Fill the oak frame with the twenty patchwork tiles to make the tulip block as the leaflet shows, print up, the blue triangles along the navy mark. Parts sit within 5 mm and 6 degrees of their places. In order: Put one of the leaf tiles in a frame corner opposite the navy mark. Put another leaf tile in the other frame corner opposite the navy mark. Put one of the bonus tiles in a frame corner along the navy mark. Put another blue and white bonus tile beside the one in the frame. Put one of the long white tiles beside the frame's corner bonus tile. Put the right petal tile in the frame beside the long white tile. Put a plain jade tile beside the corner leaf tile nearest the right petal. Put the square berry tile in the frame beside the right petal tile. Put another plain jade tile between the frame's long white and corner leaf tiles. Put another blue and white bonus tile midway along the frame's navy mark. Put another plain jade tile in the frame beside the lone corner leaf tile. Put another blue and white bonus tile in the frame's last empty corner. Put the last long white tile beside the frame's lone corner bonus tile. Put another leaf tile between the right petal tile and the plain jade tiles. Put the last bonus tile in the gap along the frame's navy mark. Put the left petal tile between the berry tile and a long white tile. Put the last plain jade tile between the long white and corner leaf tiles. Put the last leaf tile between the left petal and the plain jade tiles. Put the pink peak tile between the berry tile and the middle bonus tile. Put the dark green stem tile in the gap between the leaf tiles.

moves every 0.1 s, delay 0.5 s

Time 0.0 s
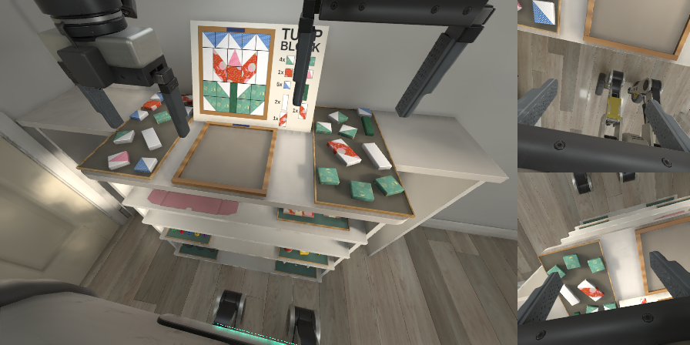C550 R531531304500600500402500518110e596489276 L459548314500600500598500482110e398486276 E511550

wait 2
L498499501
L494499501501498500500
L490498502501497500500e495501493
L487497502501496500500e494500490
L485497503502495500500e493502488
L481497503502494500500e491505487
L478497502502494500500e489506485
L476497502502493500500e488507484
L475498501502493500500e487510483
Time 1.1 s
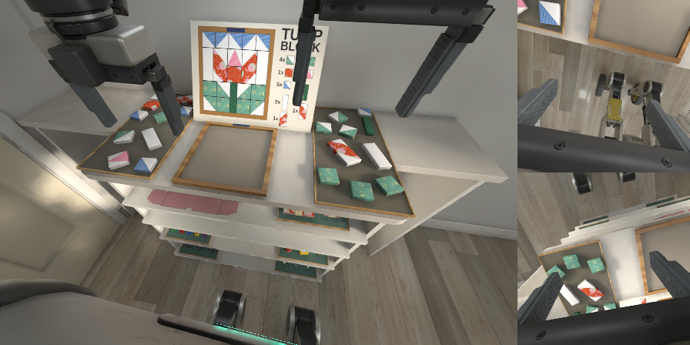C550 R531531304500600500402500518110e596489276 L456547315500600501599500485110e397487274 E511550

L475499500501493499500e487512482
L475500499501493498500e486515482
L475502498501493498500e486517483
L477504497500494498500e486519484
L479506496500494497500e487522486
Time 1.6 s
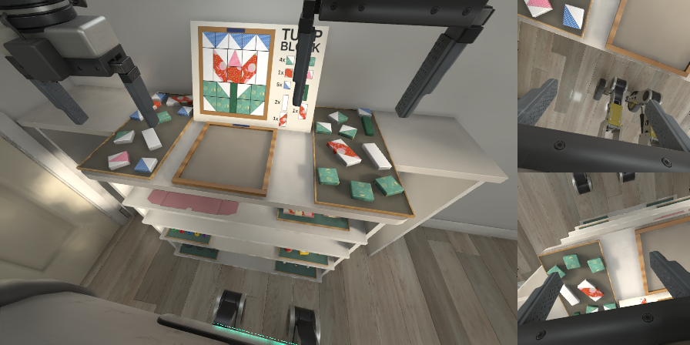C550 R531531304500600500402500518110e596489276 L445546316500600505600500497110e391490267 E511550

L482508496499495496500e488524489
L486511497499497496500e490525493
L489512498499498497500e491526496
L493513498498500497500e493525500
L497513498498501497500e494526503
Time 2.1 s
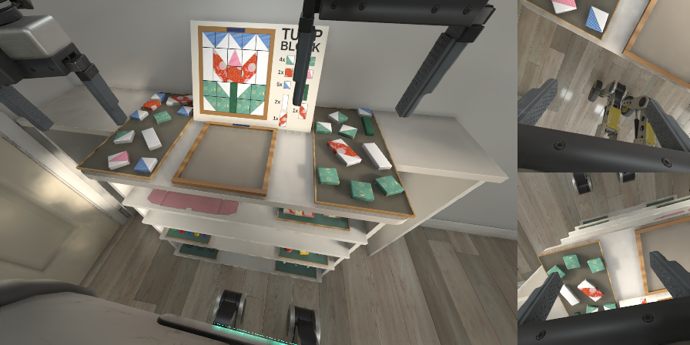C550 R531531304500600500402500518110e596489276 L432546315504600507599495509110e384499257 E511550

L500513499498502497500e496527507
L503512501499504498500e498524510
L506511502498505499500e499521513
L508510503498506500500e500519517
L509509504499506500500e501516517
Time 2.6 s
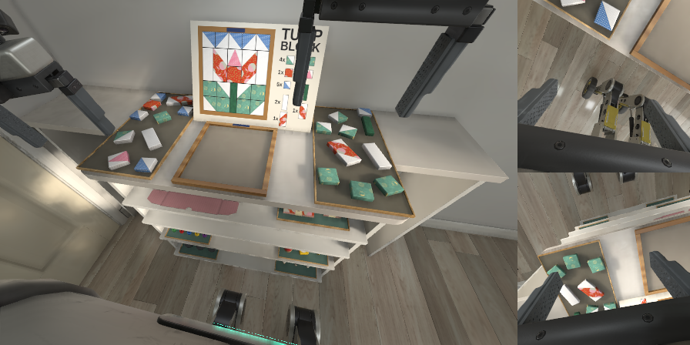C550 R531531304500600500402500518110e596489276 L426553314512599505598488513110e379513254 E511550

L510507504500507501500e503513517
L510505504500507502500e504511518
Re499499500 L509503505500507503500e505507518
L508502505500507504500e505504517
Re500499499 L508501505500507504500e506501517
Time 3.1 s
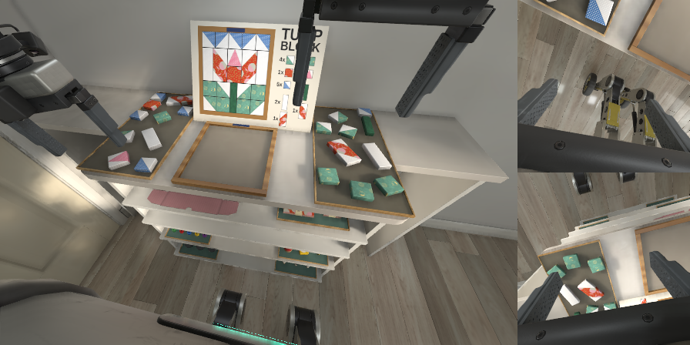C550 R531531304500600500402500518110e596489276 L429559314515599501599485505110e377525259 E511550

L508501504500506504500e506500516
Re499500500 L506499504501505504500e505498513
L505499504501504504500e505498511
L504499503501504504500e505498509
L503499502501503503500e504498507
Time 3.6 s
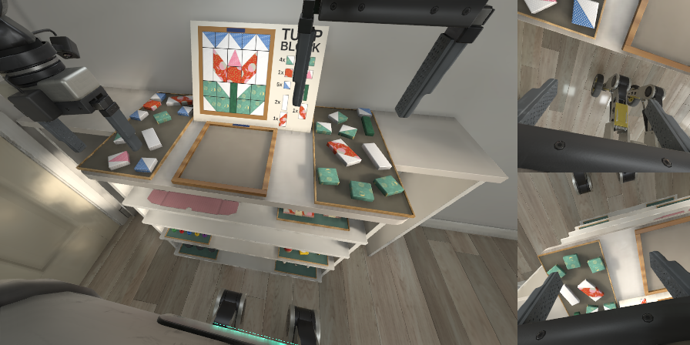C550 R530531304500600500402500518110e596489276 L433561317510600499599490492110e380530269 E511550

L502499502501502502500
L501499502500501502500
L501499501500501501500
hold
hold
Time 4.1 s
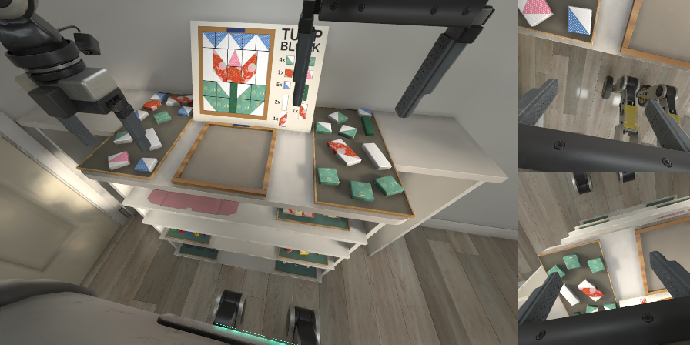C550 R530531304500600500402500518110e596489276 L436561319502600499599498484110e382530276 E511550

hold
B500500501
B500500505
B500500513
B500500522
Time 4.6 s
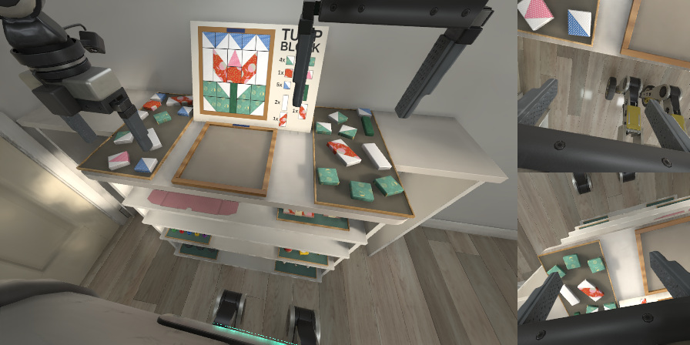C550 R531532304500600500402500518110e596489276 L437560320500600500598500482110e383529278 E511550

L499500500 B500500530
R499500500 B500500538
B500500545
L499501499 B500500552
B500500558
B500500564
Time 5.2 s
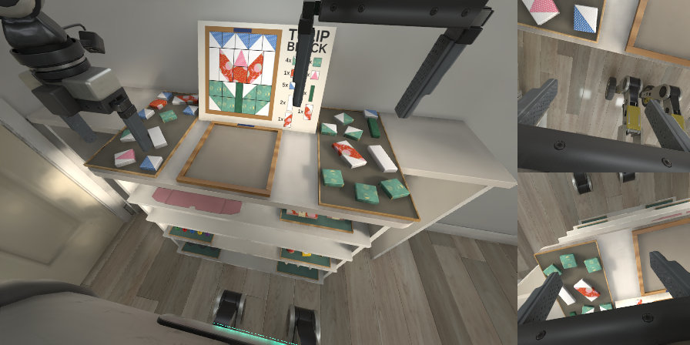C550 R531532304500600500402500518110e596489276 L437560319500600500598500482110e383529278 E511550

B500500569
B500500574
B500500577
B500500580
B500500581
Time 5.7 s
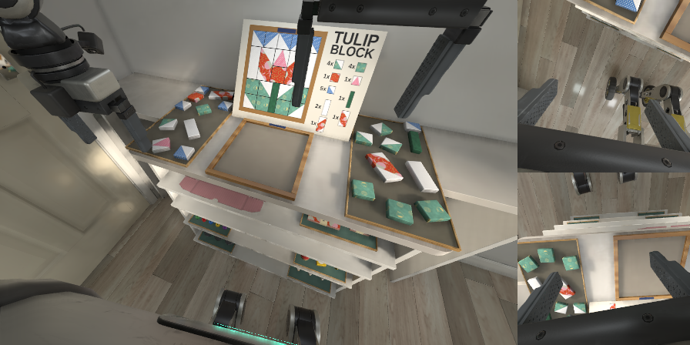C550 R530532304500600500402500518110e596488276 L436561319500600500598500482110e383529277 E511550

R499500500 B500500582
B500500583
B500500583
B500500581
B500500578
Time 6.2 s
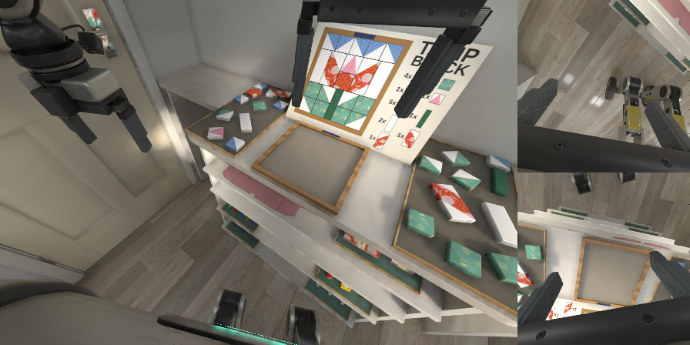C550 R530532304500600500402500518110e596488276 L436561319500600500598500482110e383529277 E511550

B500500575
B500500571
R501500500 B500500566
B500500560
B500500554
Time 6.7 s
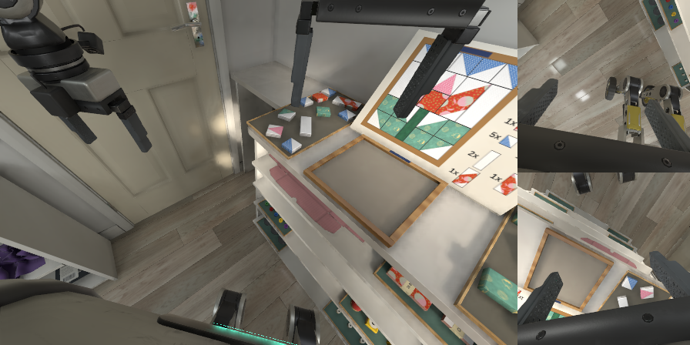C550 R530532304500600500402500518110e596488276 L436561319500600500598500482110e383529277 E511550

B500500548
B500500541
B500500533
B500500525
L501499501 B500500517
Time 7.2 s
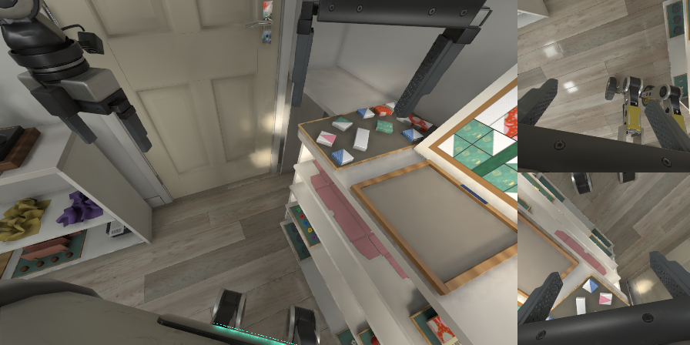C550 R530532304500600500402500518110e596488276 L436561319500600500598500482110e383529277 E511550

R501500500 B500500509
B505500502
B517500500
B533500500
B546500500
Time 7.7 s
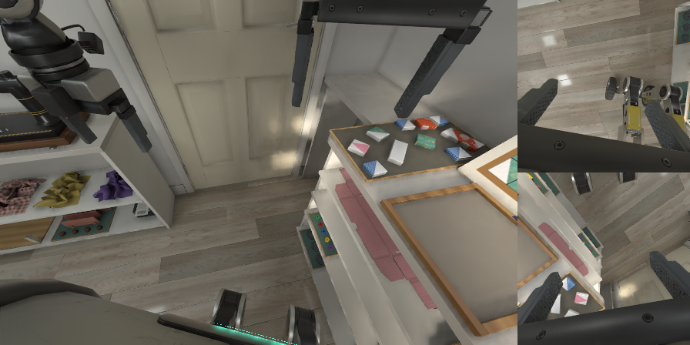C550 R530532304500600500402500518110e596488276 L436561319500600500598500482110e383529277 E511550

B553500500
B554500500
B549500500
B538500500
L500500499 B522500500
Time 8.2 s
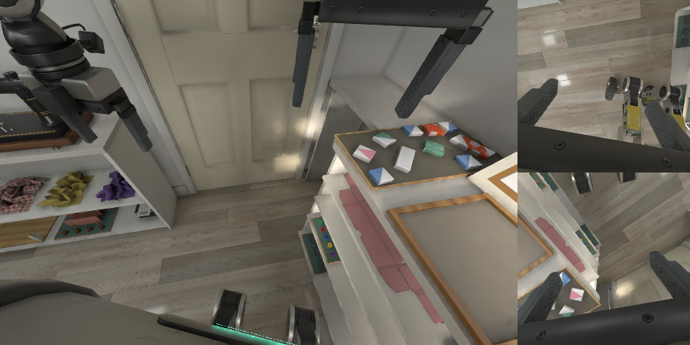C550 R531531304500600500402500518110e596489277 L437560320500600500598500482110e383529278 E511550

B507500499
B499500492
B498500481
R501500500 B499500468
L501500501 B500500457
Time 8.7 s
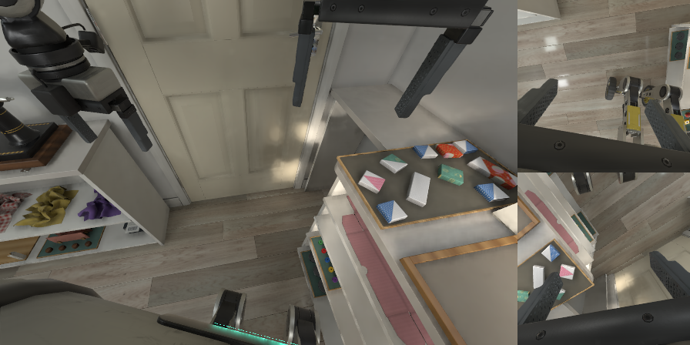C550 R531532304500600500402500518110e596489275 L437560319500600500598500482110e383529277 E511550

B501500448
L501500500 B501500440
B501500433
L501500500 B500500427
R501500499 B500500424
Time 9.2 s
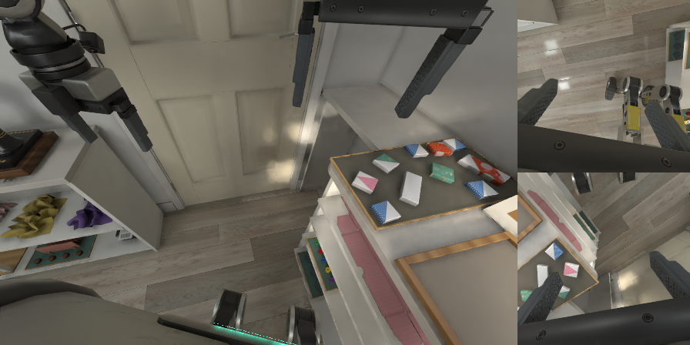C550 R531532304500600500402500518110e596489276 L437560320500600500598500482110e383529277 E511550

B500500422
B500500422
B500500424
B500500428
B500500433
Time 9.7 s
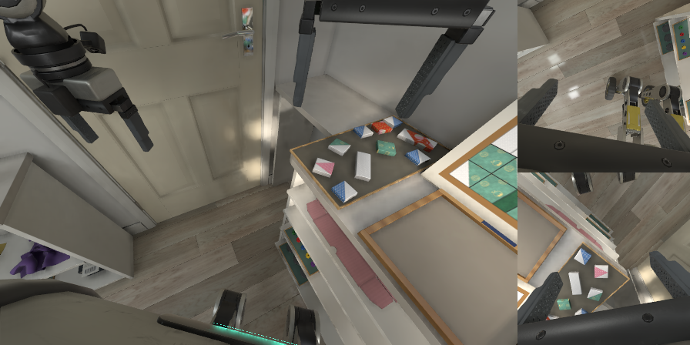C550 R531532304500600500402500518110e596489276 L437560320500600500598500482110e383529278 E511550

B500500440
B500500448
R499500501 B500500458
L499500500 B500500468
B500500480
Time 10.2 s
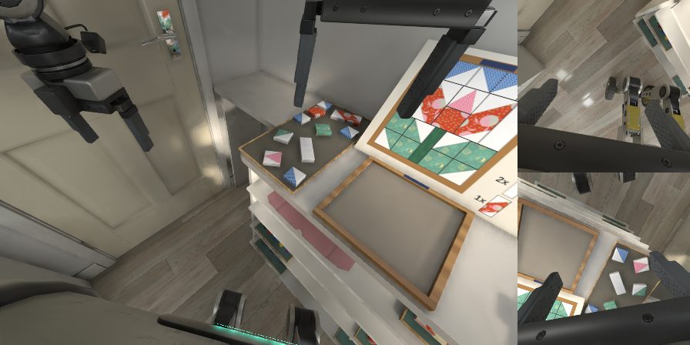C550 R531532304500600500402500518110e596489276 L437560320500600500598500482110e383529278 E511550

B500500491
R499500500 L499500499
hold
hold
hold
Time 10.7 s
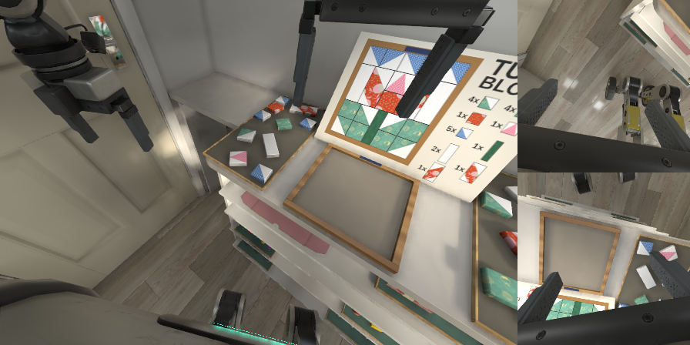C550 R531532304500600500402500518110e596489276 L437560320500600500598500482110e383529278 E511550

E499500
E484497
E456492
E422485
E395480
E385479
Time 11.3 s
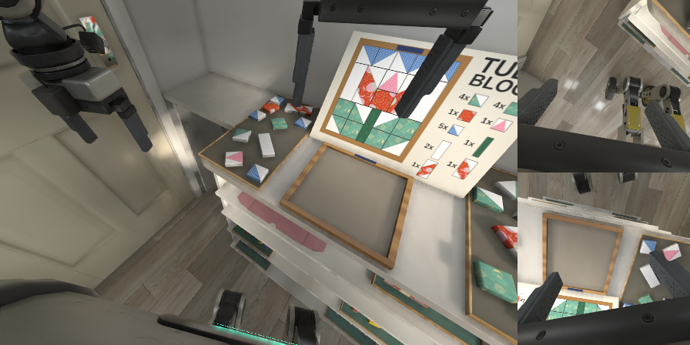C550 R530532304500600500402500518110e596489276 L437560319500600500598500482110e383529277 E511550

E394480
E422486
hold
hold
hold
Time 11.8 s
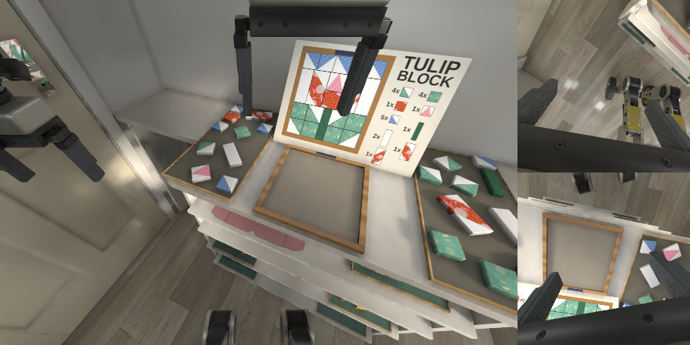C547 R511532308500600500400500491110e581489298 L416561298500600500600500509110e376530243 E496547

hold
hold
hold
hold
R511503505500501500465 L503500506501501500465
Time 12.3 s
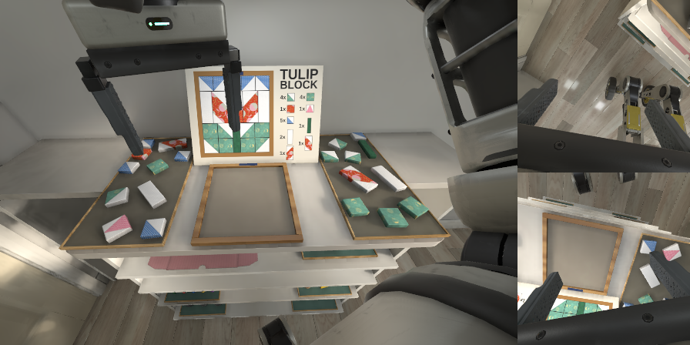C543 R481534304500600500411500454110e550491322 L398563258500600500589500546110e382532192 E473543

R524507510501503500500 L506500513502503501500
R538512517502505501500 L509500521503505502500
R548515522502506501500e552516502 L512500527504506502500
R555516524502507501500e559520497 L514500530504507502500
R557516525502508501500e560525492 L514499532505508502500
R558517525502508500500e559530487 L514500532505508502500
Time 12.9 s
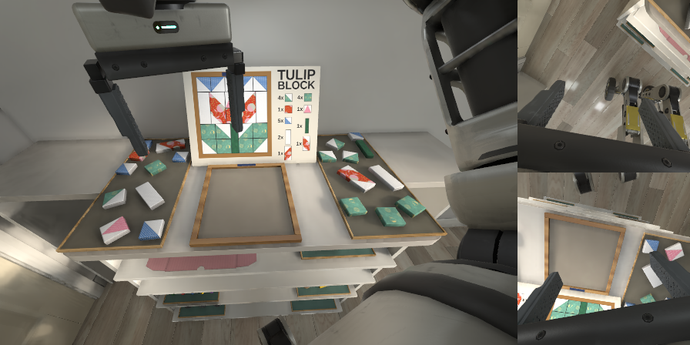C543 R484535305500600500411500454096e552491323 L399563259500600501589500546078e382532192 E473543

R558517526502508500500e556532482 L514500532505507501500
R558517526503508500500e552534477 L514500532505507501500
R559517526503507500500e548535472 L515500532506508502500
R559517526503507500500 L515500532506508501500
R559517526503508500500 L515499532505508501500
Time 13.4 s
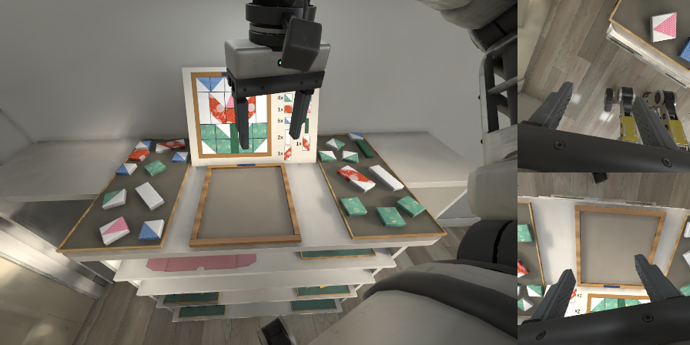C543 R511543318498600504406499466075e580501323 L405562274497600509594500534075e380532206 E473543

R559517526503508499500 L514500532505508501500
R559517526503508499500 L514500532506507501500
R556516526503507500500 L514500531506507500500
R552515524502507500500 L513500529505507500500
R542511519502505499500 L510500522504505500500
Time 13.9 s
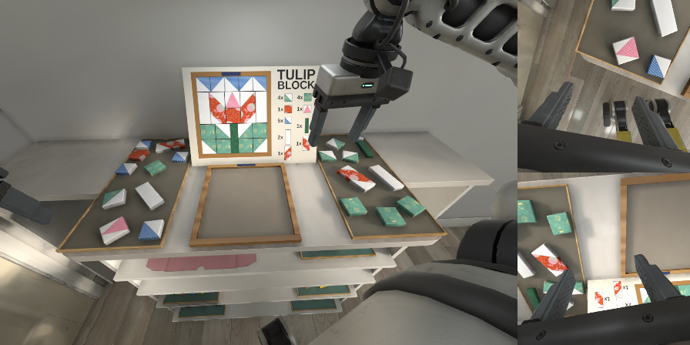C543 R543552332497600509402499479075e607520310 L413562292496598519598500520075e381533221 E473543

R529507513502504499500 L507500515503503501500
R514503507e500506497 L504499507
L501499502501501500500
hold
R500500500
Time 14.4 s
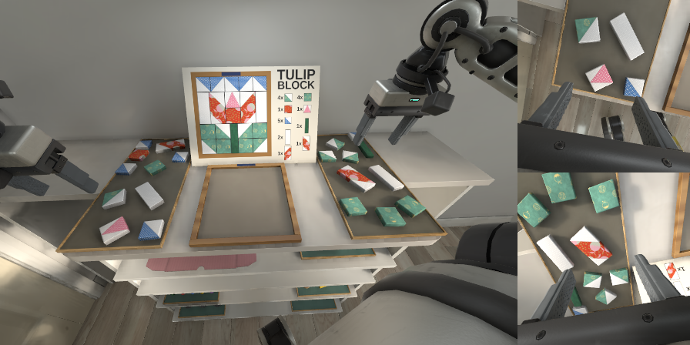C543 R572561345498599513400499493075e620535292 L420562308498596528600500507075e385534234 E473543

R500500502500501500486 L500501501499499500486
R500503507499508500500 L498504503499494500500
R500507512498517500500 L495507505498487500500
R500512519496526500500 L492512508497478499500e505500510
R500515525495534501500 L491516511496472499500e507500514
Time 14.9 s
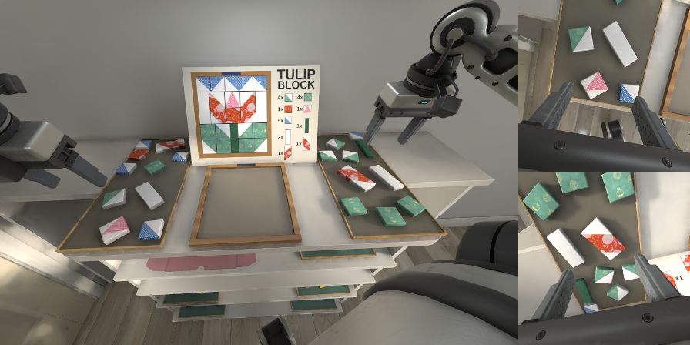C543 R577563348499599515400500495075e621538290 L421562311499595530600500505075e386534237 E473543

R499518529495539502500 L489518512495469498500e508503515
R499518530495542503500 L489518512495467498500e509504516
R499517531496542504500 L490518512496466497500
R498518531496542505500 L490518512497466497500
R498518531497542505500e483488521 L490519512497466497500
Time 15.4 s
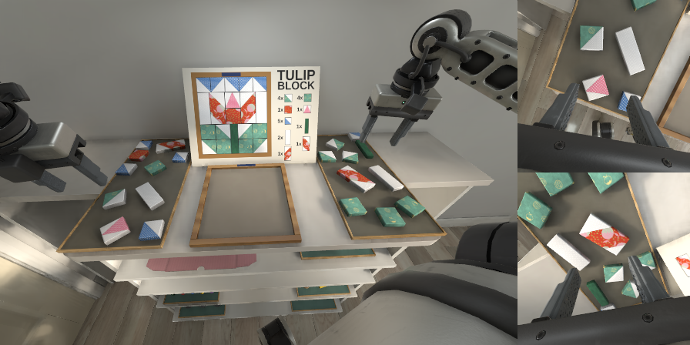C543 R577567354503599510403500525061e619535294 L419567314493597525596500529061e387535240 E473543

R498518532498542505500e483491520 L491519513497466496500
R497517533500543506500 L491518513498466495500
R497519533500543506500 L491518513499466495500
R498518533501542506500 L491518513500467495500
R498517534502542506500 L492518514500467495500
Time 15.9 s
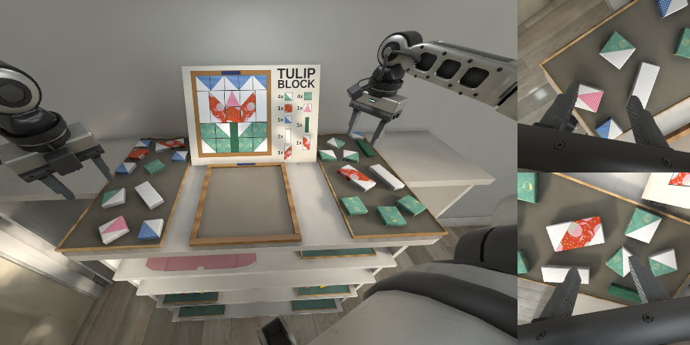C543 R576576370499600499449501586061e611528306 L413575320487599510560500580061e392536249 E473543

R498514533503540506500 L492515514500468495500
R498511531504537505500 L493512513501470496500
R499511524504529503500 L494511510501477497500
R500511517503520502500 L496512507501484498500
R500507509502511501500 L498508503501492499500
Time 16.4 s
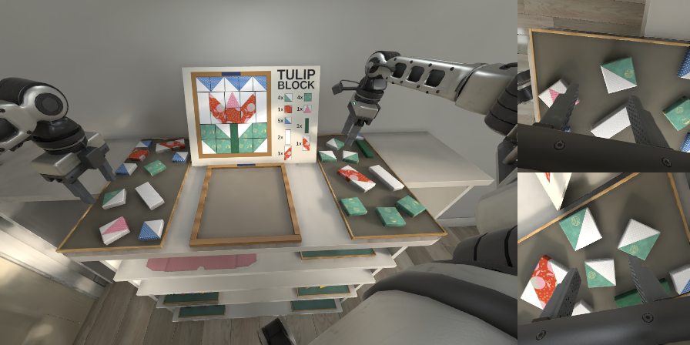C543 R575586388489599502526501597061e601527317 L408586327494600500501500600061e398541256 E473543

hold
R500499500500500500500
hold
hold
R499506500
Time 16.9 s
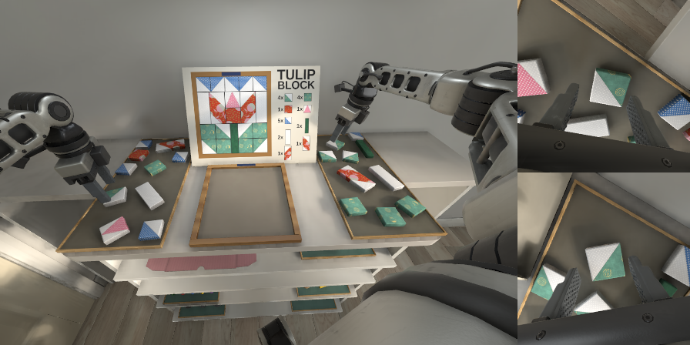C543 R574593401486598514572500569061e594530322 L405593333500600499458501591061e403544261 E473543

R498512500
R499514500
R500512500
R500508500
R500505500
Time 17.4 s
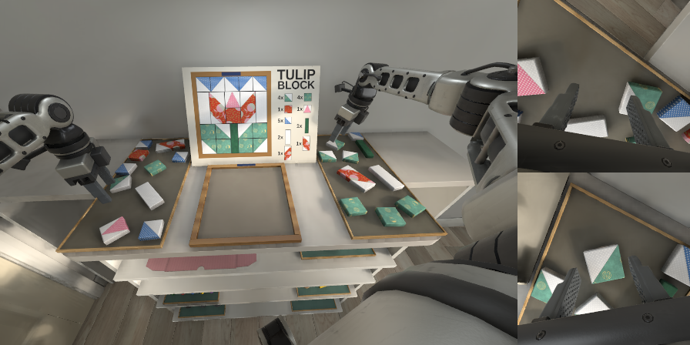C543 R574593401486598514573500568061e593530323 L405593333500600500458500591061e403545261 E473543

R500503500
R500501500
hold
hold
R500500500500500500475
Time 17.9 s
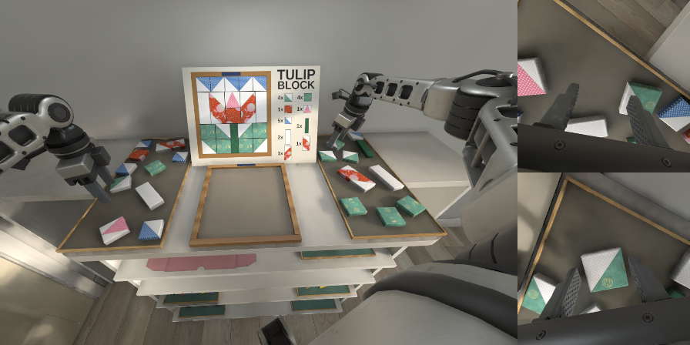C543 R573599401486598514573500568061e592532323 L405593333500600500458500591061e403545261 E473543

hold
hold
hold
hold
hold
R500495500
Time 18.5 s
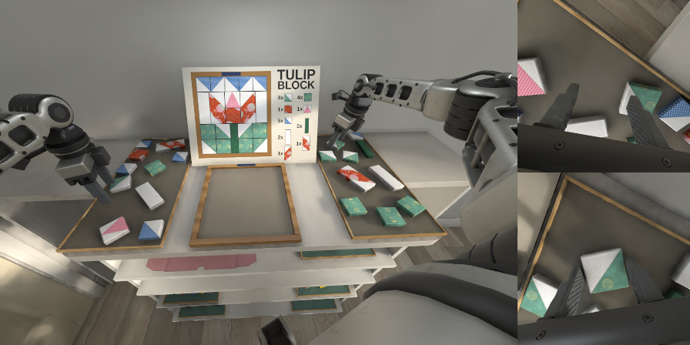C543 R573599401486598514573500568049e592532323 L405593333500600500458500591061e403545261 E473543

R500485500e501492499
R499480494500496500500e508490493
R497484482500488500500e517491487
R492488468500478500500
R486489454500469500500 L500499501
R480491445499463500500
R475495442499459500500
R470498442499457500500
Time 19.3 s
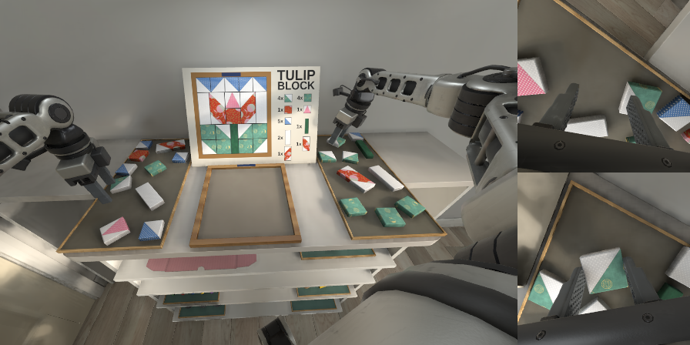C543 R573594400486598514571500570048e594530322 L405593333500600500458500591061e403545261 E473543

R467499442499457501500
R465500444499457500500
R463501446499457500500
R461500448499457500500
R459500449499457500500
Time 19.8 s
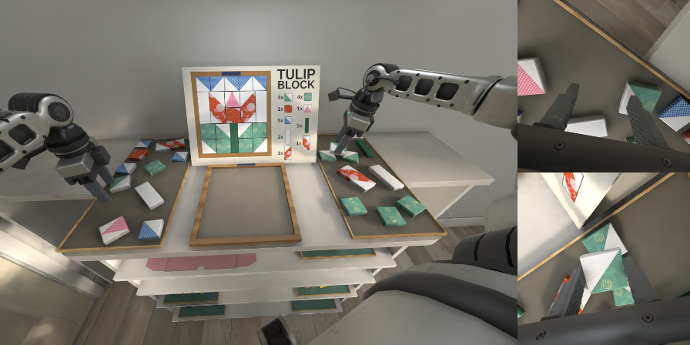C543 R565589376481598505521499598048e609529309 L405593333500600500458500591061e403545261 E473543

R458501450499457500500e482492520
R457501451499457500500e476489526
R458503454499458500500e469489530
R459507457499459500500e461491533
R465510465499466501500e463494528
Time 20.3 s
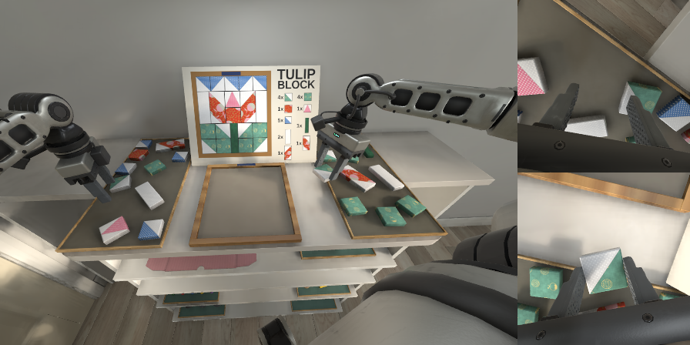C543 R547589346484598490445499583048e612531306 L405593333500600500458500591061e403545261 E473543

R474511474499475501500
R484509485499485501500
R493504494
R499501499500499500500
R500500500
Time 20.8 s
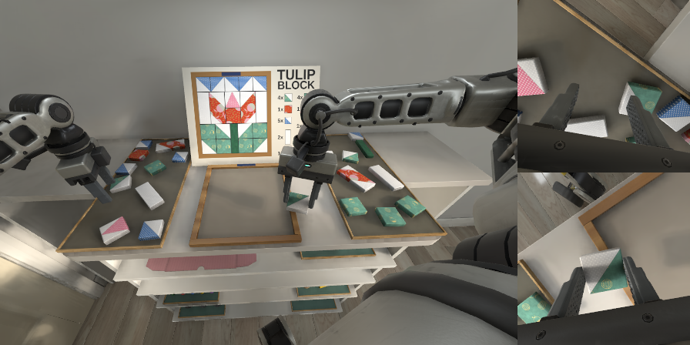C543 R525591321497598481402501519048e597526320 L405593333500600500458500591061e403545261 E473543

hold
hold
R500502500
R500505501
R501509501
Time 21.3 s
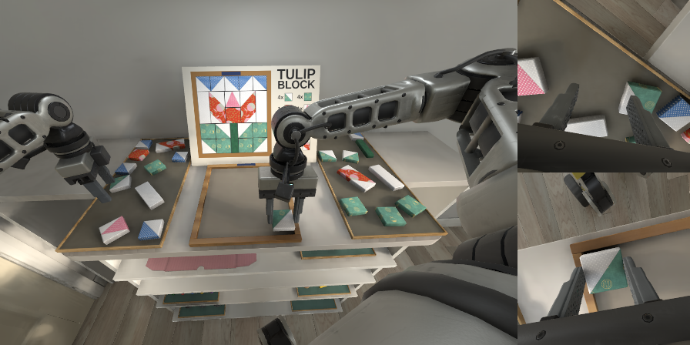C543 R517594313501598480400500494048e587525326 L405593333500600500458500591061e403545261 E473543

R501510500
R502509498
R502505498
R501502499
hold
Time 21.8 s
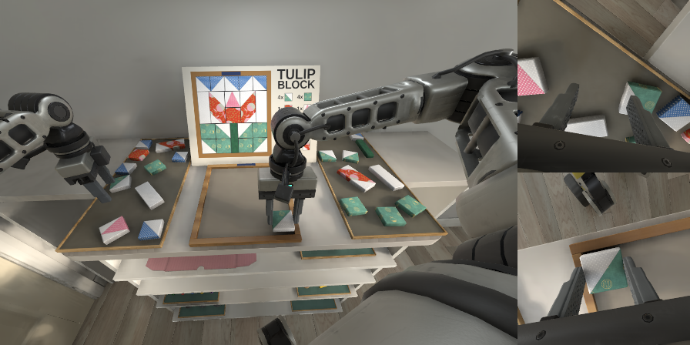C543 R517595313501598480400500494048e587526326 L405593333500600500458500591061e403545261 E473543

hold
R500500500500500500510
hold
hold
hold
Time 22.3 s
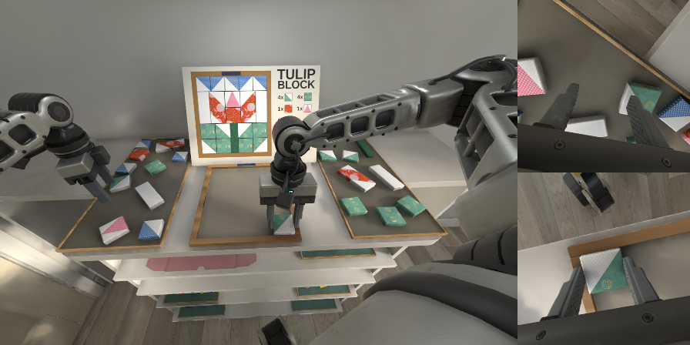C543 R518598313501598480400500494048e587527326 L405593333500600500458500591061e403545261 E473543

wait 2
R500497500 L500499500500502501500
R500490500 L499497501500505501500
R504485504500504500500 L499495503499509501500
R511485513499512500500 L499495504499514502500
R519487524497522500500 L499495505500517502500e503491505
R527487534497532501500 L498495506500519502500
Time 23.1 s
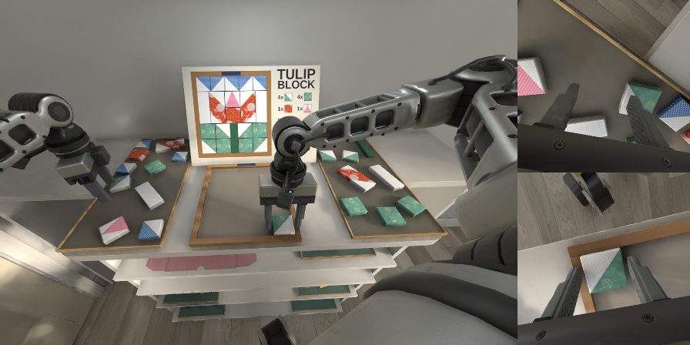C543 R518598313501598480400500494058e587527326 L405593333500600500458500591061e403545261 E473543

R532489541497539501500 L498496506500520502500
R535492545496542502500 L498499506500519503500
R536494547496542502500 L497500507500519503500
R537497548497543503500 L498500506500519503500
R537499549498543503500 L498500506500519502500
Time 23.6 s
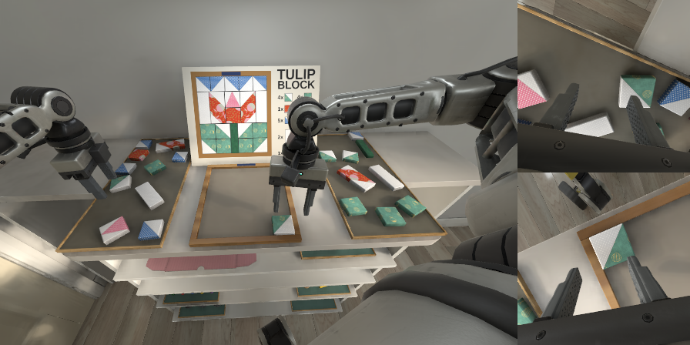C543 R524591320496598478402500518058e595526322 L404590335497600500481500598061e405542263 E473543

R537500549498543503500 L498500506501519502500
R537501550499543504500 L498500507501519503500
R537500550500543504500 L498500507501520503500
R538500551501543504500 L498500507501520502500
R538500551501544504500 L498500506501519502500
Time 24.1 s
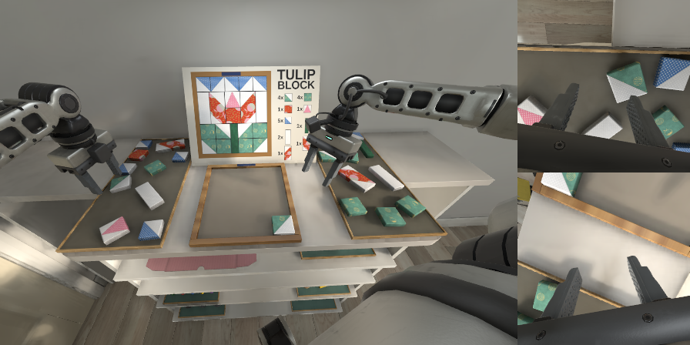C543 R543588345475595483444500583058e610530308 L403590338492600501517500598061e407540265 E473543

R539500552502544504500 L499500506501519502500
R540500552503543503500 L499500507502519502500
R540501552504543503500e492496510 L499501507502519502500
R541502551504543502500e489494515 L498502506502519501500e498499499
R541504550504542501500e484495519 L498503507502519501500e498500498
